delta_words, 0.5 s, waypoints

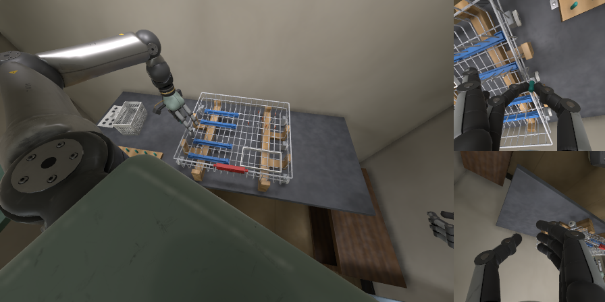R 616 468 62, -13 77 63, -91 16 -38, 25, tips 0 -22 145, 23 20 147, 0 21 146, -23 20 147. L -218 530 504, 9 99 -6, -81 10 57, 5, tips 0 16 144, 23 -89 140, 0 -6 146, -23 -79 145. Base. Camera 736, 0 85 53, 100 0 0

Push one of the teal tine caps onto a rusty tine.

R right 2 down 1 tipaway 0t500500500i500501500m500500500r500500500 L right 211 up 20 away 20 cw 12 close 5t500492497i500500500m500511495r500500500 B500500500
